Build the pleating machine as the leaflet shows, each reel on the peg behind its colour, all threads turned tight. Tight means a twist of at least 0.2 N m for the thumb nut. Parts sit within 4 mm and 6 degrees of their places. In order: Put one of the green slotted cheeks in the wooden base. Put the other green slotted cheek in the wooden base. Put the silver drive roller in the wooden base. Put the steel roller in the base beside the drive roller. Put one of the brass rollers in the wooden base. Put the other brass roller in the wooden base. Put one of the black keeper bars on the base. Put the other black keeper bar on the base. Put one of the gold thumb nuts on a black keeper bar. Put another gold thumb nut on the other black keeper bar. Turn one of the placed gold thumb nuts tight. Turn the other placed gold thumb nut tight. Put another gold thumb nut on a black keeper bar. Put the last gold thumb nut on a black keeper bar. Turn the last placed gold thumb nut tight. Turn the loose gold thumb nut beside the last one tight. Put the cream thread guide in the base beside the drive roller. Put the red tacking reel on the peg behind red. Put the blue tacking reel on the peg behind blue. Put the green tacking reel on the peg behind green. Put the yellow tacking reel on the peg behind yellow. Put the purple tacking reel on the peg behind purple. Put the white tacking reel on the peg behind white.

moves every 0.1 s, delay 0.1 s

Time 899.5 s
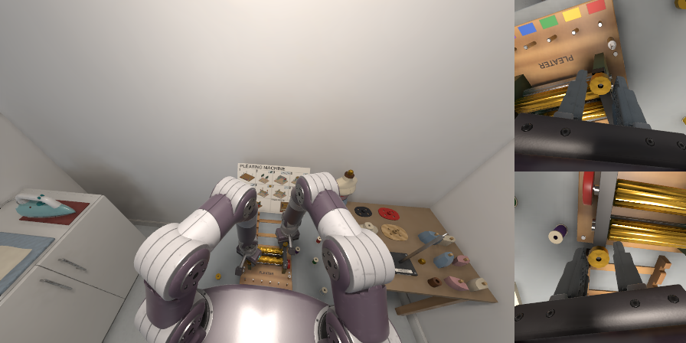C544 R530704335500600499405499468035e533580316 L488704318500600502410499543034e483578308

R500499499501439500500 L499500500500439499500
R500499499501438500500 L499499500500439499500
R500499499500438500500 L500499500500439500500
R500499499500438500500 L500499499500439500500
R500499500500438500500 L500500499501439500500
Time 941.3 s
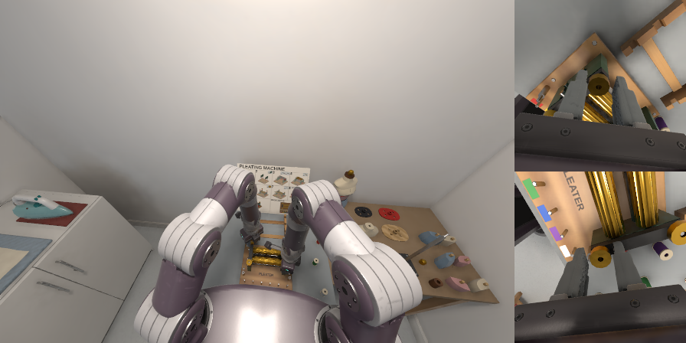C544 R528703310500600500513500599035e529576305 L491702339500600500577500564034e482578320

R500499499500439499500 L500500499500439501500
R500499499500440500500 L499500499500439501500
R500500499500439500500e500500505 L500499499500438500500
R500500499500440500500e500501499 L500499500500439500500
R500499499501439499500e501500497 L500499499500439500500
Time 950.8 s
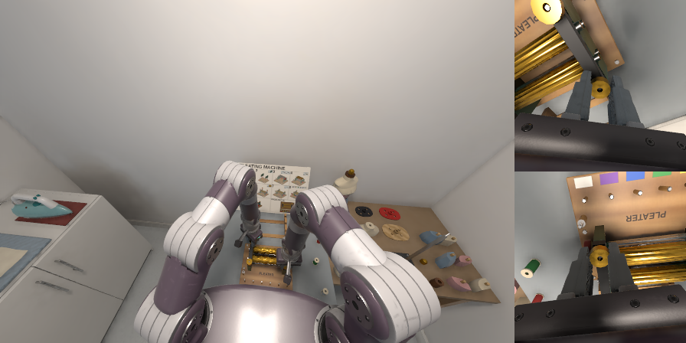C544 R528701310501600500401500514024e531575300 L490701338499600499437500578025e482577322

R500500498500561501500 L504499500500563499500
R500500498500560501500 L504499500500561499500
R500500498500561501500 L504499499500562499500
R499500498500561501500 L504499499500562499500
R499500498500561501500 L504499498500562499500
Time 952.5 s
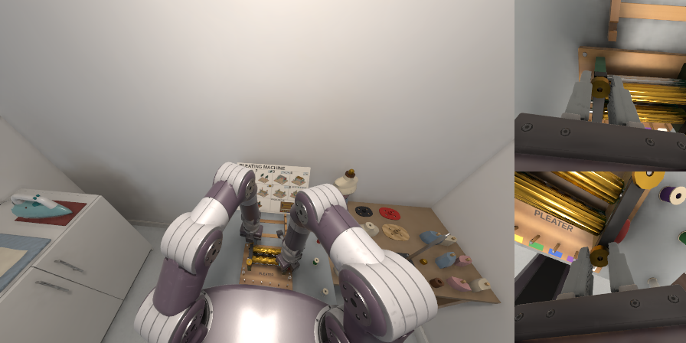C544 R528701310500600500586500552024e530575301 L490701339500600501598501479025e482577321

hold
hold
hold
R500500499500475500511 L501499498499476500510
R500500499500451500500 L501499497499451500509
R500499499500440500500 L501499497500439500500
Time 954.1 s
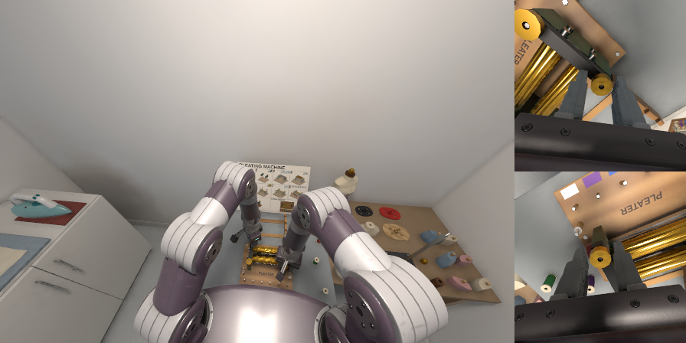C544 R527700310500600500402500522035e531574299 L491700339500600500445500583034e482576321

R499499500500439500500 L499500500500438500500
R499499499500439500500 L500499499500438500500
R500499499501439499500 L500499498500438500500
R501500498501440499500e500501498 L500499498500440500500
R500499499501439500500e500501500 L500499499500439500500
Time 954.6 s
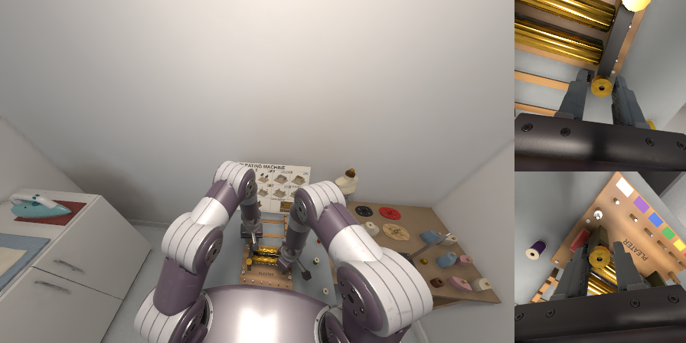C544 R528701310500600500437500422035e530574301 L491700339500600500401500487034e482576321

R500499500501438500500e500500501 L500499500500438500500
R500500500501439499500e500500500 L500500500500438500500
R500499499501440499500 L500499499500439500500
R499499499501439499500 L500499499500438500500
R499499499501439499500 L500499499500439501500
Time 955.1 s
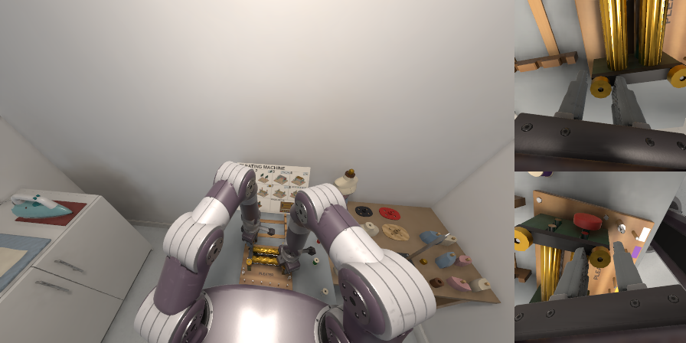C544 R528702310500600500543500410035e530575301 L491701339500600500469500405034e482577322

R500499499500448499484 L500499499500448501485
R500499499500490500500 L500499499501489500500
R500500499500534501500 L500500499501533500500
R500500499500557501500 L500500498500557500500
R500499499500562500500 L500500499500562500500
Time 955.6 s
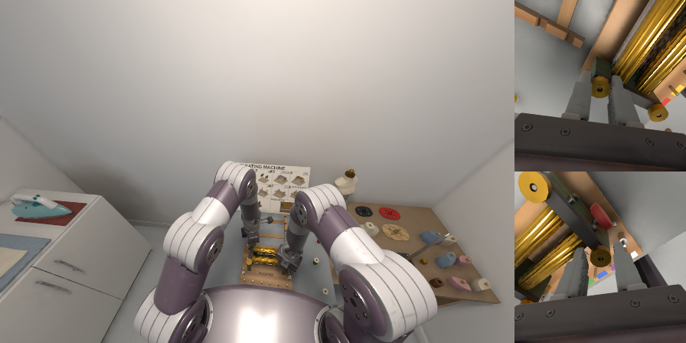C544 R528701310500600501576501436035e530575301 L491701339500600500511500401025e483577322

R500499499499561500500 L500500499500561499500
R500499499499561501500 L500500500499562499500
R500499499499561501500 L500500500500562500500
R500499498500561500500 L500500501500561500500
R500499498499561500500 L500500501500561500500e498502497
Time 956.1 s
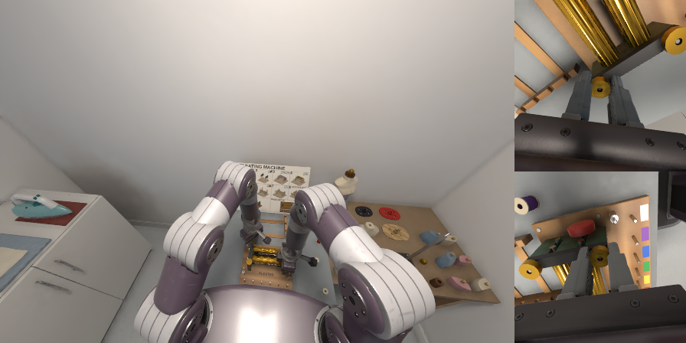C544 R528702310499600500474500403024e530575302 L491701338500600500415500447024e483577322

R500499498499557501500 L501500501500558499500
R500499498500544501500 L501500502501545499500
R500499498500530501500 L502500502501531499500
R500499498500522501500 L502499501501522500500
R500499498500520500500 L502499500501520500500
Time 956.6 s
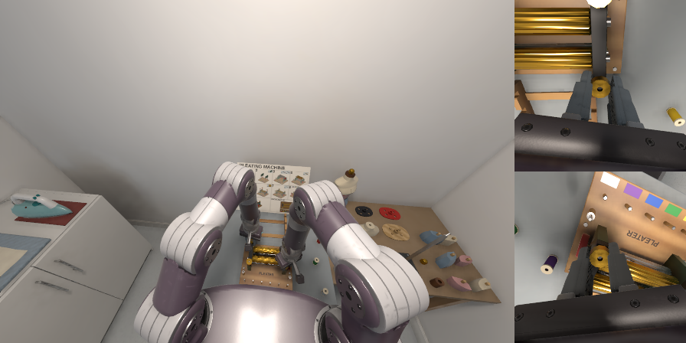C544 R528701310500600500409500459024e530574303 L490701339500600499405500533024e482577321

R500499498500519500500 L502499500501520499500
R500499498500522500500 L502499500500523499500
R500499498500536501500 L502499500500536499500
R499500498499551501500 L502499500500552499500
R499500498499559501500 L502499500500560499500
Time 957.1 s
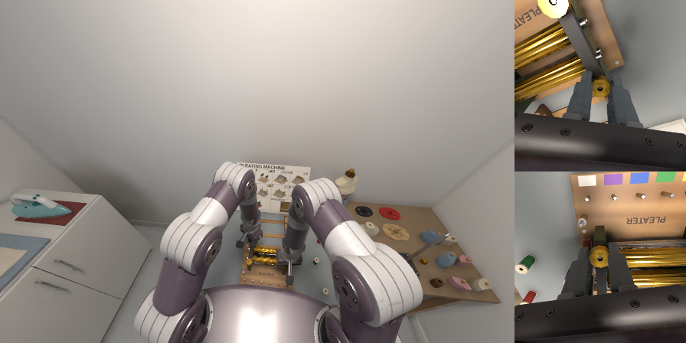C544 R528701310500600501400500505024e529574304 L490701339500600500430500572023e482577321

R499500498500561501500 L503499500500562499500
R499500498500561501500 L503499499500562499500
R499500498500561501500 L503499499500561499500
R499500498500561502500 L503499499500561499500
R499500498500561502500 L502499499500562499500
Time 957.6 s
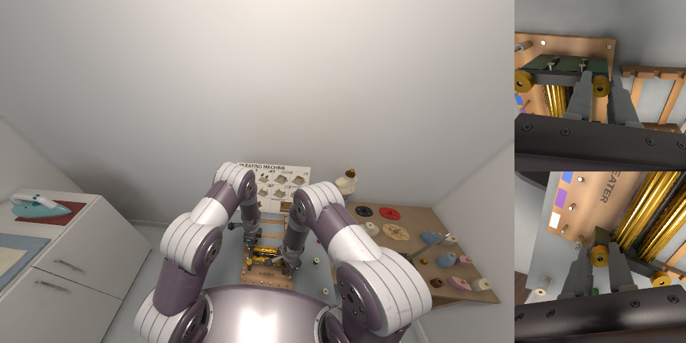C544 R528701310501600500459500591024e530574302 L490701339499600500532500595023e482577321

R499500498500561501500 L502499499500562499500
R499500498500561501500 L502499499499562499500
R499500499500561501500 L502499498499561499500
R500500499500557501500 L502499498500557499500
R500500499500536501500 L502499498500537499500
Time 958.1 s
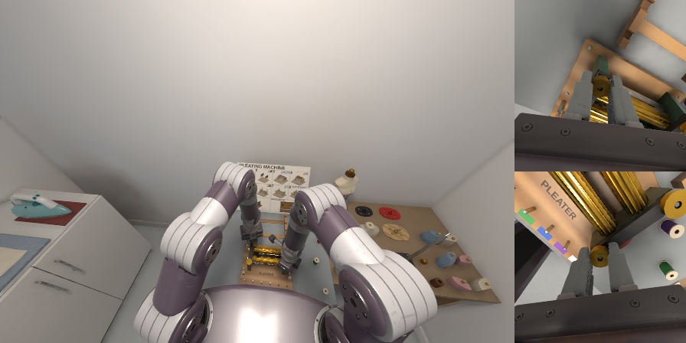C544 R528701310500600500565500576024e530575301 L490701339500600500599500512023e482577321

R500499499500513501500
hold
L502499498500500500500
hold
hold
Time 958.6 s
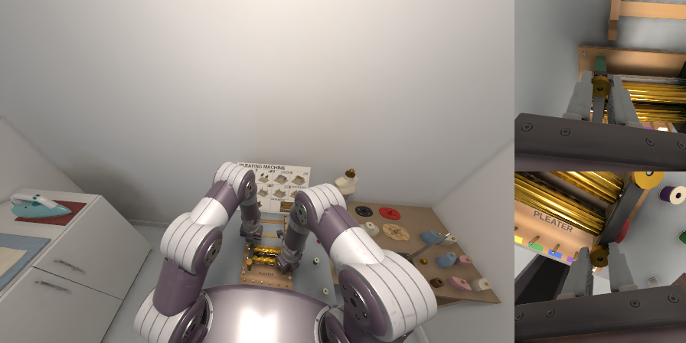C544 R528701310500600500586500551024e530575301 L490701339500600500598500478023e482577321

L501499499500500500500
hold
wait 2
L500499499500500500500
hold
hold
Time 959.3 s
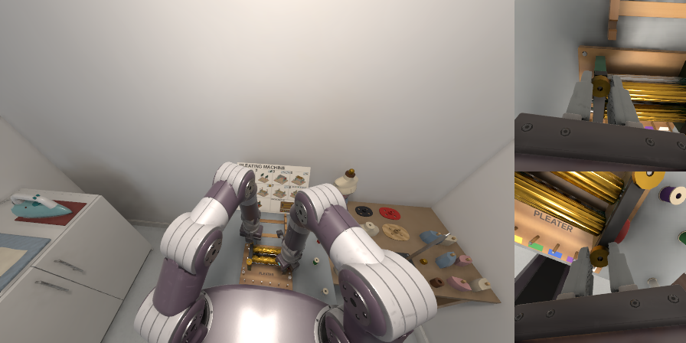C544 R528701310500600500586500552024e530575301 L490701339500600500597500477023e482577321

hold
R500499499500496500511 L500499499500495500511
R500499499500475500500 L501499499500473500500
R500499499500452500500 L501499498500451500500
R500500499500441500500 L501500498500441500500
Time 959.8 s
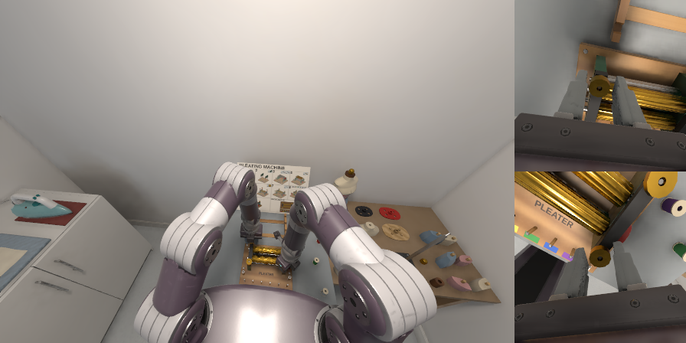C544 R527701310500600500571500570035e530575301 L490701339500600500600500503034e482577321

R499500499500439500500 L500500499500438500500
R499499499500440500500 L500499499500439500500
R500499499500438500500 L500499499500438500500
R500499499501439500500 L500499499500439500500
R500500499501439500500 L500499499500438501500
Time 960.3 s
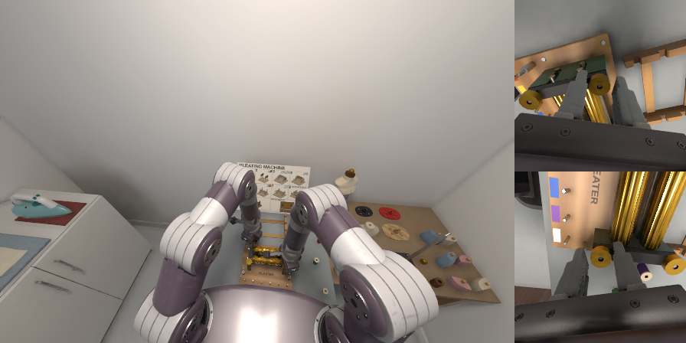C544 R528701310499600500467500594035e530575301 L491701339500600500541500591034e482577321

R499499499501440499500 L500499499500439501500
R500499499500439499500e501501495 L500500499500439500500e500501501
R500500499500439499500 L499500500500439500500
R500499499500440499500 L499499499500438500500
R499499499500440500500 L500498499500439500500
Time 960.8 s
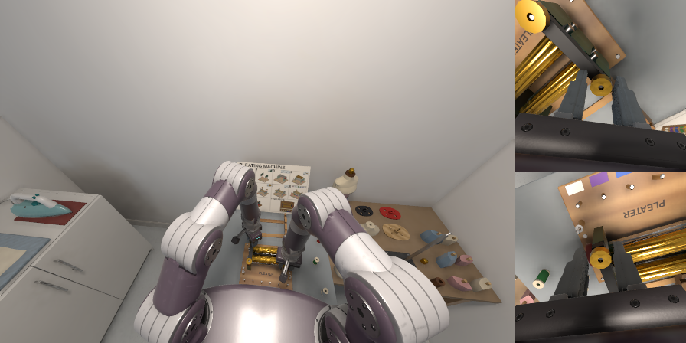C544 R528700310500600500401500511035e531574298 L490700339500600500436500577034e482576321

R500500499500439500500 L500499499500439500500
R500500500500440500500 L500500499500439501500
R500499499501440500500 L500500499500439501500
R500499498501438500500e500499499 L500499499500438500500
R500499499501440499500e499500501 L500499499501439500500
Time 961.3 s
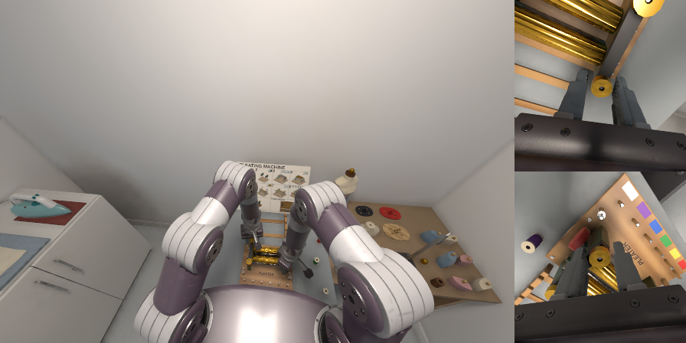C544 R528700310499600500446500416035e530574302 L490700339500600500403500476034e482576321

R500499500501439499500 L500499499501438500500
R500500499501439499500e499500500 L500500499500438500500
R500499499501438499500 L500499499500438500500
R499499499501438499500 L500499500500438500500
R500499499501439500500e499499502 L500499499501439500500e499501497
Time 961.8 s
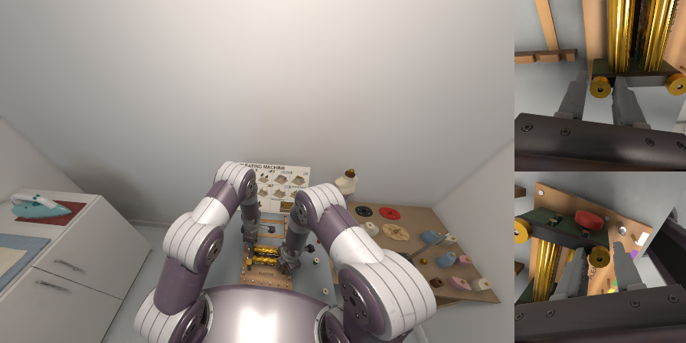C544 R528701310500600500553501415035e530575301 L491701339500600500480500402034e482577322

R500499499500448500479e499500506 L500499499501448500479
R500500499500487500500 L500499499500487500500
R500499500500532500500 L500499499499532500500
R500500499500556500500 L499499498500556500500
R500499499500561500500 L499499499500561500500
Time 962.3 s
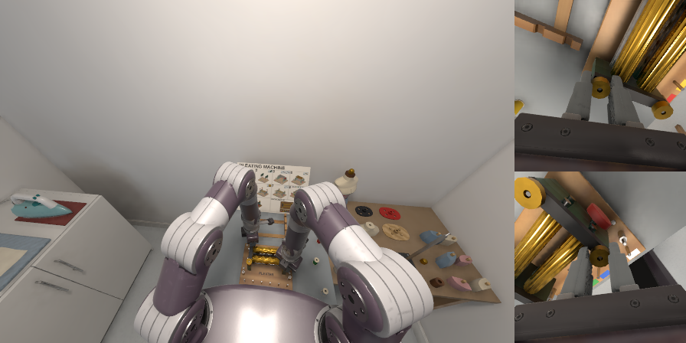C544 R528701310500600500570500429025e530574302 L491701339500600500502500400024e482577321

R500499499500561501500 L499499499500561500500
R500500499500561501500 L499499500500561500500
R500500499499560501500 L500499500500561500500
R500500498499559501500 L500499501500560500500
R500500498499560501500 L500499501500561500500
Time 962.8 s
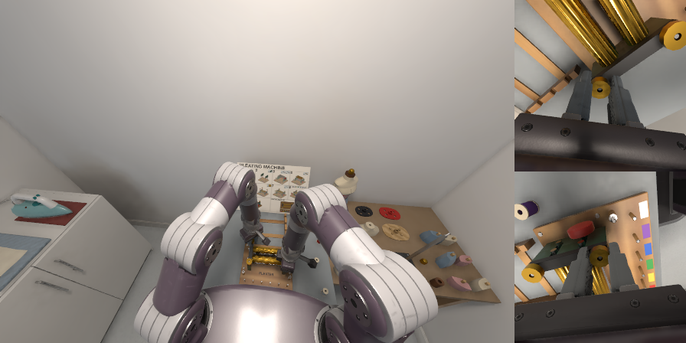C544 R527701311500600501468500405025e530575301 L491701339500600500412500453024e482577321

R500499498499560501500 L501499501500560500500
R500500498499559501500e501501498 L501499501500560500500
R500500498499559501500e502501497 L502499501501560499500
R500500498499559502500e502501496 L502499501501560499500
R500500498499558502500e502501496 L503499501500560499500
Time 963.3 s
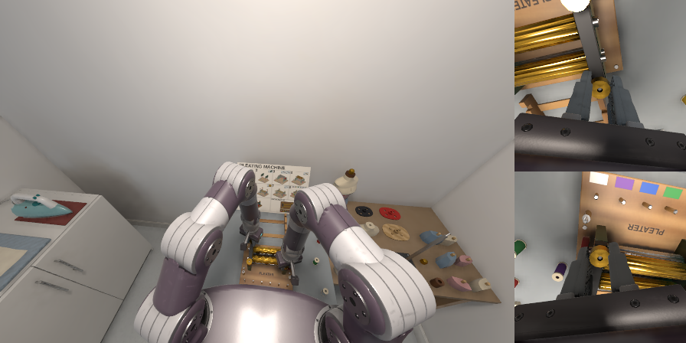C544 R528701310500600501401500485025e530575301 L490701338500600500417500556024e482577321

R499500498499560502500e502501497 L503499501500561499500
R499500498499559502500 L503499500500560499500
R499500498499559502500 L502499500501560499500
R499500498500559501500 L503499499500561499500
R499500498500559501500 L503499499500560499500
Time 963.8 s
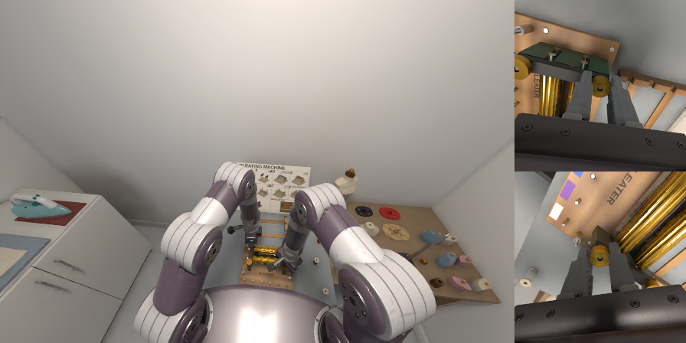C544 R528701310500600500441500581025e530575301 L490701339500600500512500599023e482577321

R499500498500560501500 L503499499500561499500
R499500498500559501500 L502499499500560499500
R499500498500556501500 L502499499500558499500
R500499499500490500500 L500499499500490500500
hold
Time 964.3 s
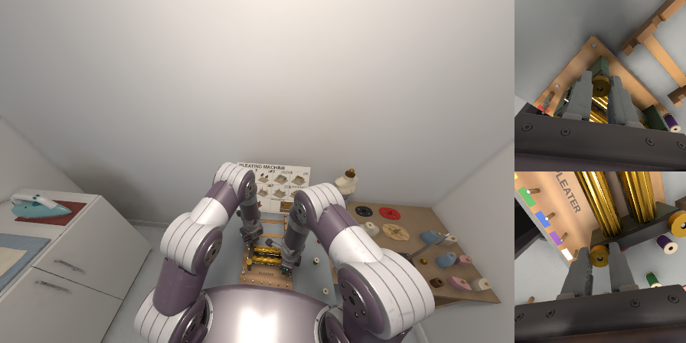C544 R528701310500600500535500594025e530575301 L490701339499600500589500546023e482577321

hold
hold
hold
R500499499500480500510
R500499499500459500500
R500499498500450500500
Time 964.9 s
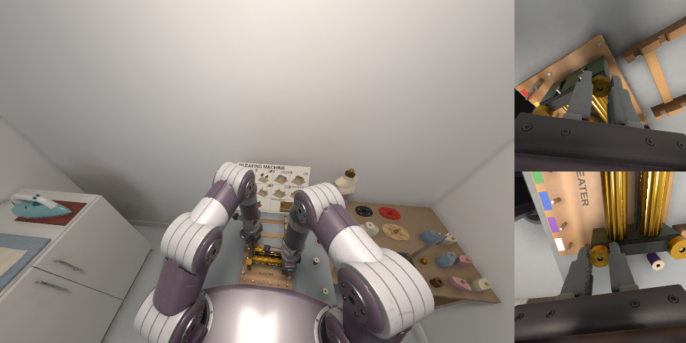C544 R528701310500600500496500600033e530575301 L490701339499600500572500569023e482577321

R500500498500450500500
R499500499500451500500
R500499499500458499478
R500499499500493500500
R500500498500530500500
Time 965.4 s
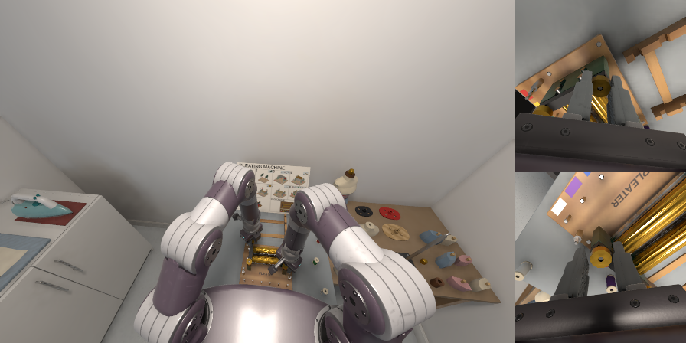C544 R527701310500600500421500561024e530575301 L490701339499600500572500569023e482577321

R500499498500550500500
R500499498500554500500
R500499498500554501500
R500499499500493500500
hold
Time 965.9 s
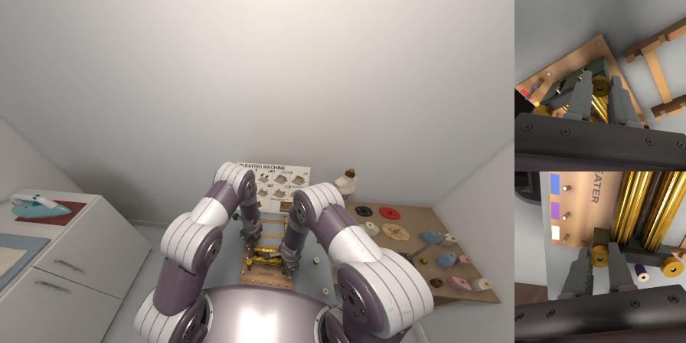C544 R527701310500600500483500599023e530575301 L490701339499600500572500570023e482577321

hold
hold
hold
R500499499500512500500 L500499499500515500500
R500499499500522500500 L500499499500527500500
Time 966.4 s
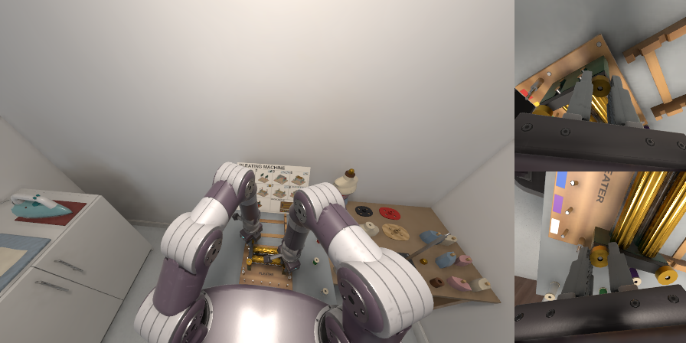C544 R528701310500600500461500592023e530575302 L490701339499600500573500569023e482577321

R500499499500518500500 L500499499500522500500
hold
hold
hold
R500499499500502500511 L500499499500502500511
hold
